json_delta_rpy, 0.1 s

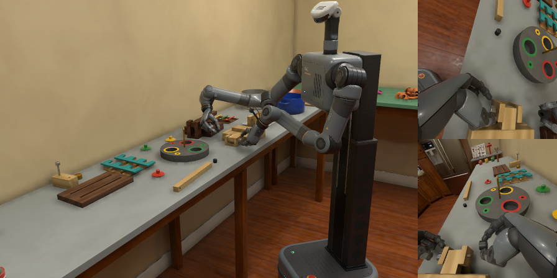R 520 -334 72, -51 52 -69, 84 48 -26, 6, tips 15 31 123, 25 61 125, 6 45 67, -13 42 59. L 408 -214 49, 33 -84 -43, -35 -53 77, 16, tips 17 -24 124, 25 -69 125, 6 -44 74, -13 -40 66. Base. Camera 994 1695 712, -20 -93 -31, -97 22 -4

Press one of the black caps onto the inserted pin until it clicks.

{"right": {"position": {"x": -2.6, "y": 0.9, "z": -3.1}, "rotation": {"roll": -3.2, "pitch": 3.9, "yaw": -0.5}, "grip": 0.00}, "left": {"position": {"x": -5.7, "y": -2.1, "z": -0.3}, "grip": 0.09, "index": {"index_x": 0.0, "index_y": 1.0, "index_z": -0.8}}}
